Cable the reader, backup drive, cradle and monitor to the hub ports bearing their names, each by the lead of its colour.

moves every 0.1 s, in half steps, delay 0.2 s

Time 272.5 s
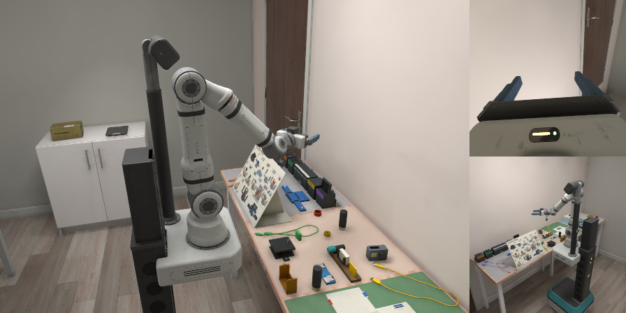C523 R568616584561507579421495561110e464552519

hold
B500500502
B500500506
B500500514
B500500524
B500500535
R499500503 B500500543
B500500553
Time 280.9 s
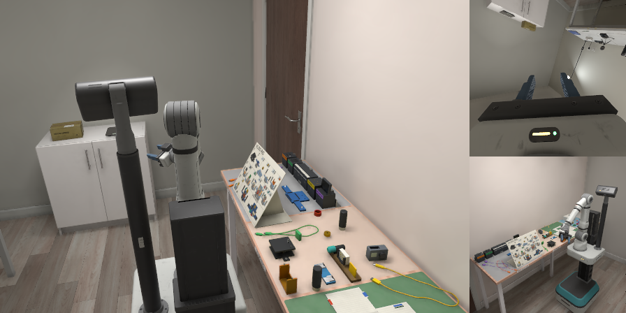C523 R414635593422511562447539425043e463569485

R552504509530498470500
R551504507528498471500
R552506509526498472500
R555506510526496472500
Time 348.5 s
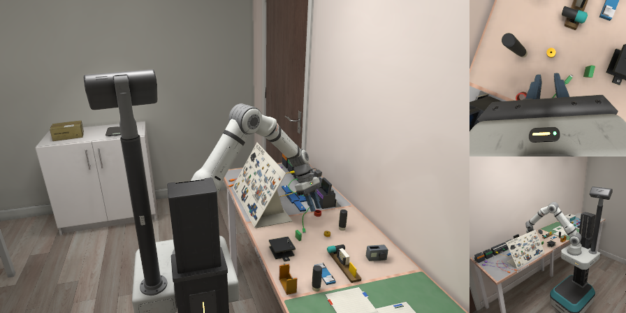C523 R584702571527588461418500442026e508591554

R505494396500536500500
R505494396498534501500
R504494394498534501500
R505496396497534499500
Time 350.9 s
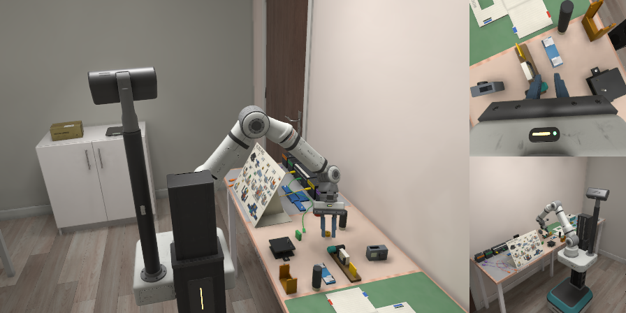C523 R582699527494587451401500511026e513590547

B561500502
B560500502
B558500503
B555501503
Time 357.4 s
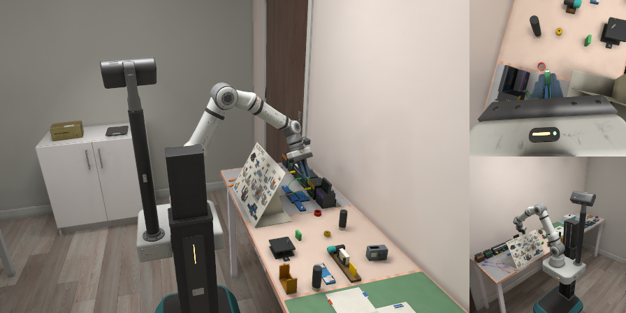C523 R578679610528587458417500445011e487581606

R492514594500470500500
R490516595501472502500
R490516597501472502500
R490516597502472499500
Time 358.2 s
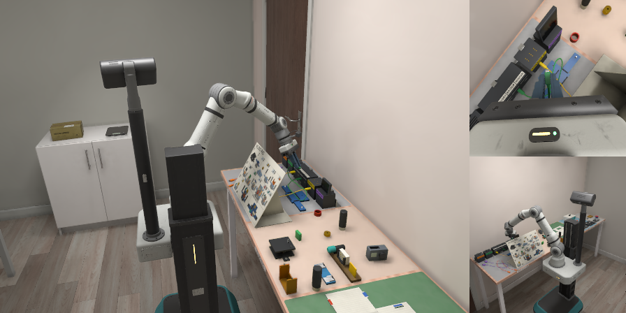C523 R575685651542587474448500415011e485585621

R482526592500472500500
R482528592503470501500
R480530590501470502500
R477532589500472500500
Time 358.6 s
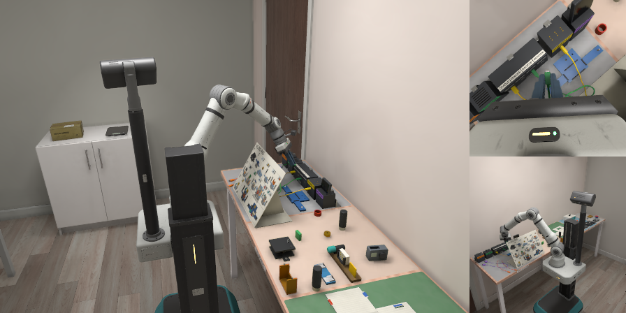C523 R572690670547587483466500406011e485588629

R477536589500472500500
R476536587502470499500
R476536585502470499500
R477536585502470499500
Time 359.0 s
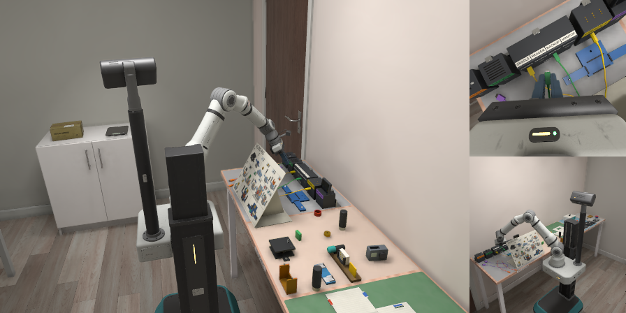C523 R567697688549587492486499401011e485593638

R484538580500472500500
R492542571501472502500
R497542563501474502500
R503540554502476499500
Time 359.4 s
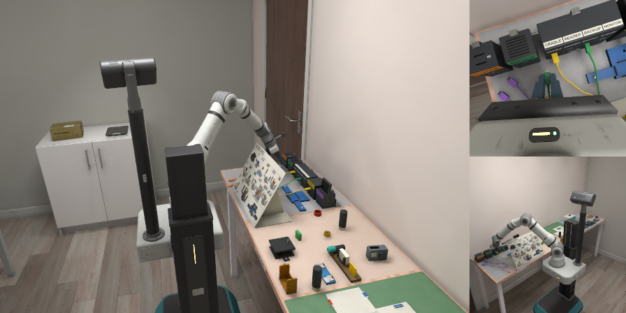C523 R564705705550587502506499400011e486599646

R511536541502480499500
R516534526500484500500
R516522514
R510510505
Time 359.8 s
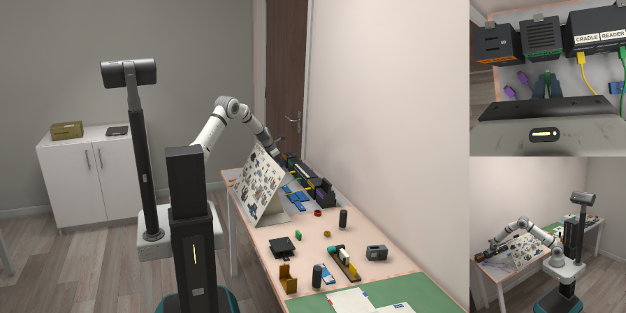C523 R566713714549587510520500402011e489606650

R504500501502500499500
hold
hold
hold
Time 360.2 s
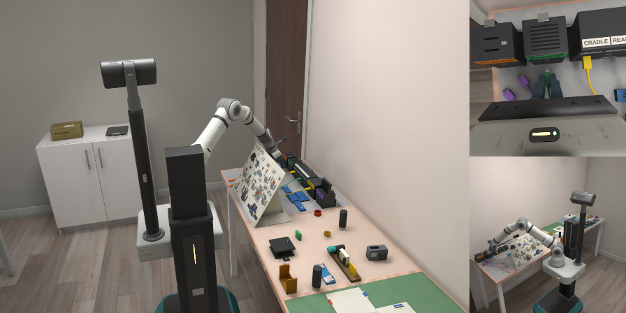C523 R567714714549587511521500402011e490607651

R504498501
R509498501
R513498502
R515498501
R515498501500498500500
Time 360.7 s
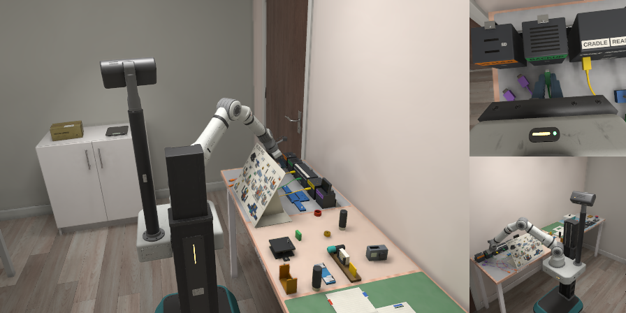C523 R568714714549587511521500402011e491608651

R513498502
R510498503
R510500503
R510500503
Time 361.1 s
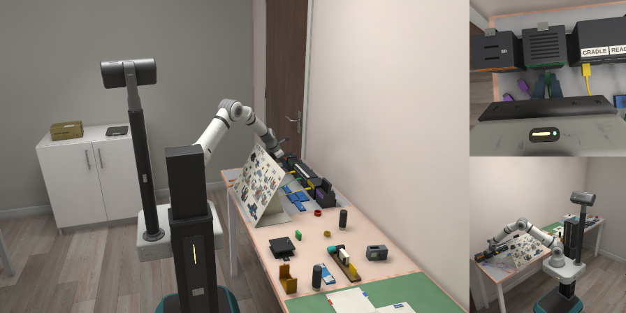C523 R571713715548587511522500402011e492609651

R511500502
R513500502
R514500503501500497500
hold
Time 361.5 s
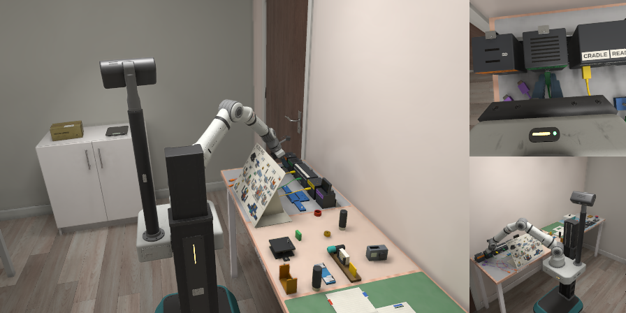C523 R572713715548587511522500402011e493610651

hold
hold
R516500503501500496500
R520500503
R527500505502500493500
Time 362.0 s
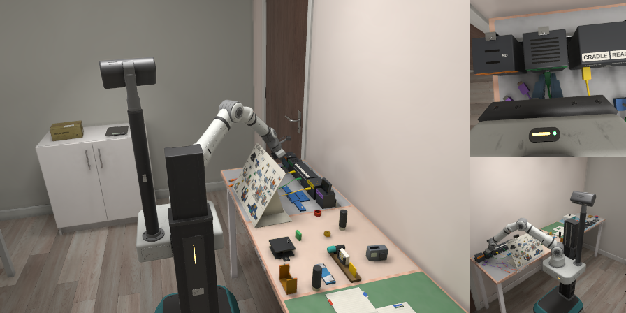C523 R572713715548587511522500402011e493610651

R535500509503500490500
R539502509
R542502510505500490500
R533500509504500492500
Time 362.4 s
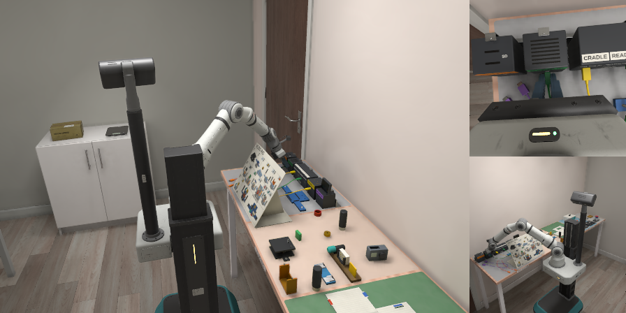C523 R573713715549587510522499402011e494611652

R526500508504500494500
R517500505503500497500
R505500502504500499500
R500500500502500499500
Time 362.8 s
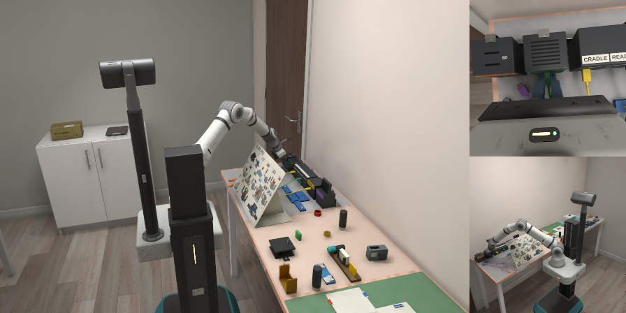C523 R573713715549587510522499402011e494611652

R498498501
hold
hold
R497498499500500500512
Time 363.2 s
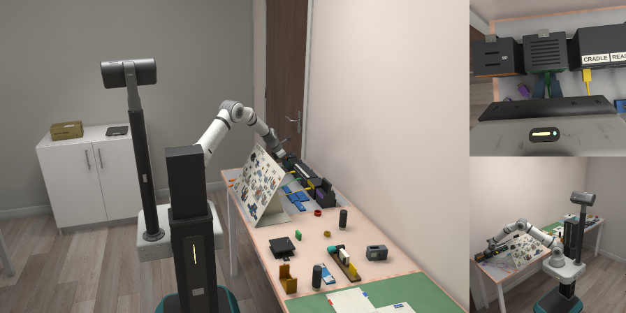C523 R573713715549587511522500402011e493610651

hold
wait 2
R500500500
hold
R498498501
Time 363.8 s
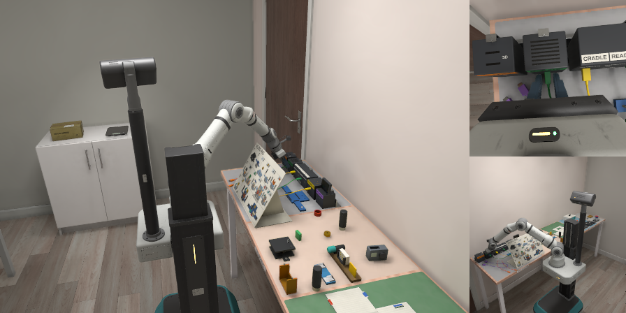C523 R573713715549587511522500402023e493610651

R496494499
R489488500500496500500
R483480500501492502500
R481478505499484503500
R480484516499478503500
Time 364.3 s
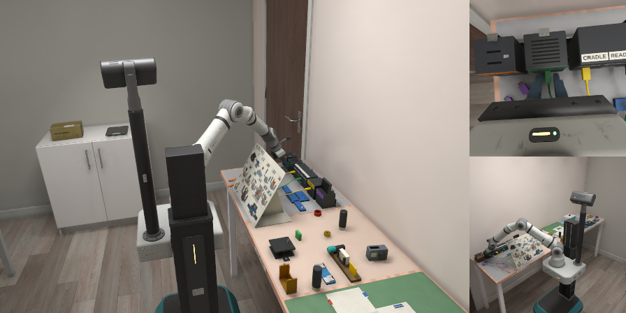C523 R571712715549587512524500403023e492608650

R481492524499472503511
R480496528499470503500
R479500531499468503500
R479506535499466503500
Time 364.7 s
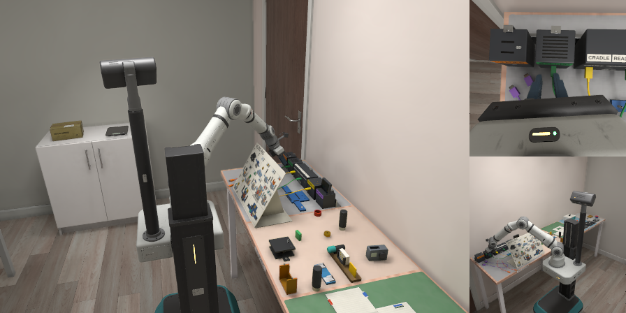C523 R567709719545588518539499408023e490606649

R481512535499466504500
R482514532499468504500
R485512524499474503500
R487508517498482501500
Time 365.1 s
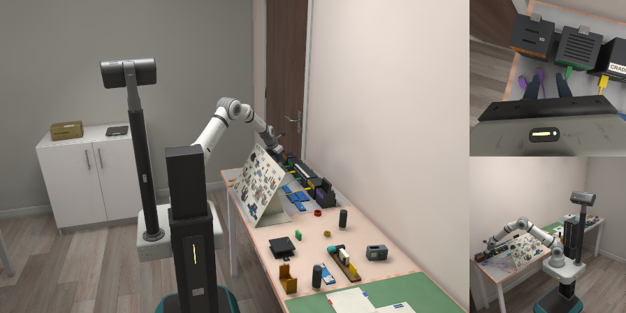C523 R564710725539588526557500418034e491607650

R493504509500490500500
R497502503
hold
hold
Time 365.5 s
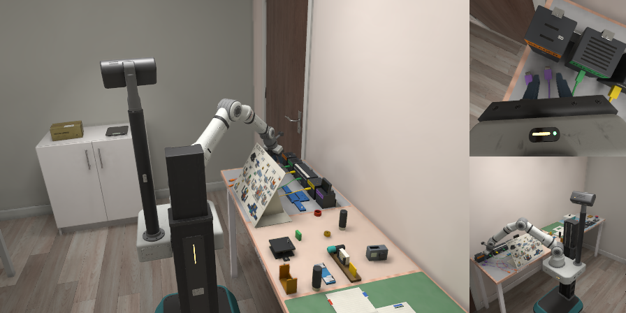C523 R561712729534589531568500427034e491609651

R500506500
R503514501
R506526504
R511534507
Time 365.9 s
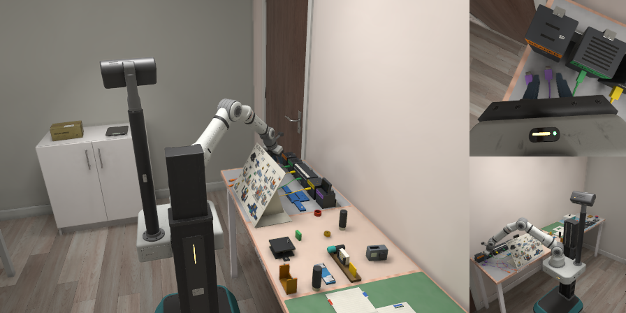C523 R561713729534589531568500427034e492609652

R508538505
R506536504
R503528501
R502522499
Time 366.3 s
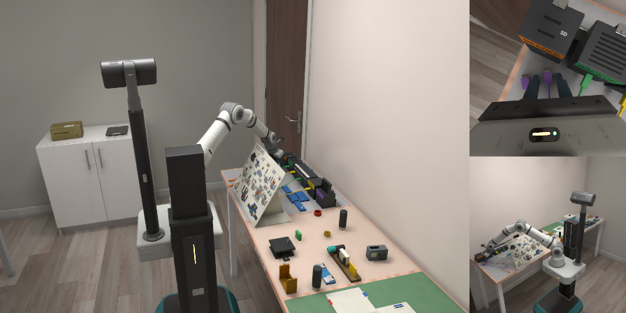C523 R563720730534589531568500427034e494614654

R500512500
R500508500
hold
hold
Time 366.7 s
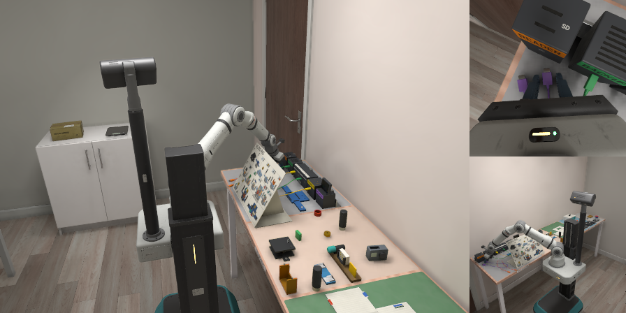C523 R563723730534589531568500427034e495616655

R500506500498500501466
hold
hold
hold
hold
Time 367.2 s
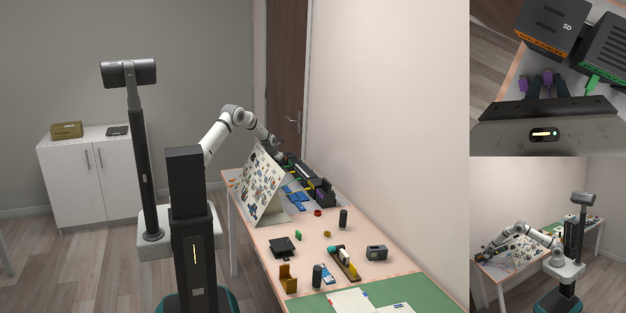C523 R563723731534589531568500427020e494616655

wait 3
R501502497
R501494497
R503474490500504500500
R505454483500506500500
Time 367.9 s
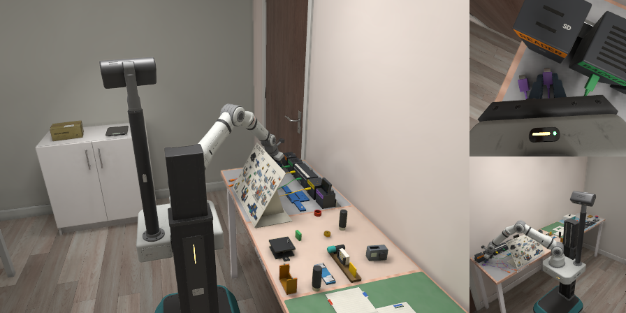C523 R563723730534589531568500427018e495616655

R502440476500510500500
R500442470500512500500
R501446461500514500500
R505452449500516500500
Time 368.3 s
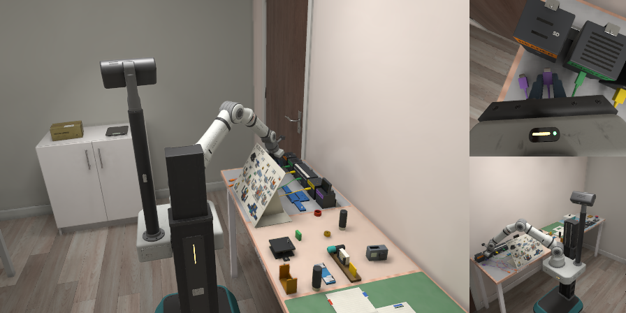C523 R564714726535589529564500423018e492608651

R507462438500518500500
R507472431498518501500
R508482423498518501500
R512490415500518500500
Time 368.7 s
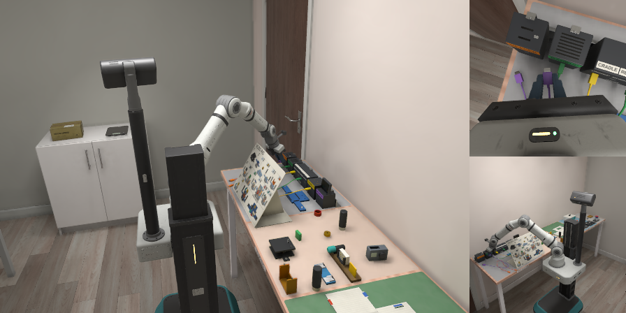C523 R564705715538589525555500416018e489600643

R517494407500516500500
R518496404500516500500
R521498405498518501500
R521502405498518501500
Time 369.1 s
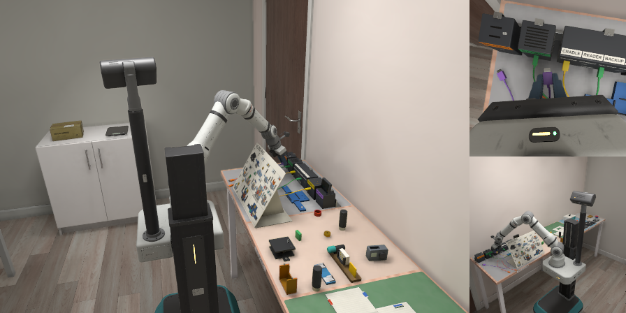C523 R566703700540589521546500411018e489595637

R524504406500518500500
R525508410500516500500
R525512421500516500500
R524516432498514501500
